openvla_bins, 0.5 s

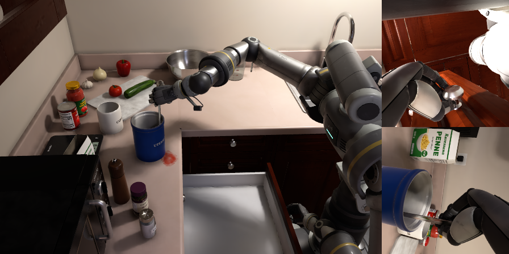R -128 -87 1155, -45 13 89, -85 24 -46, 0, tips 11 34 102, 19 39 104, 4 41 104, -9 38 100, -23 39 92. L 402 373 1309, -71 27 65, -46 52 -72, 9, tips 13 -29 103, 16 -57 105, 4 -44 106, -10 -42 99, -23 -48 92. Camera 1119, 0 -81 -59

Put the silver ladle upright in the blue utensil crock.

128 128 128 128 128 128 72 129 119 129 128 140 129 127 138 129 127 140 130 127 140 129 128 128 128 128 128 128 0 128 128 128 128 128 128 128 128 128 128 128 128 128 128 128
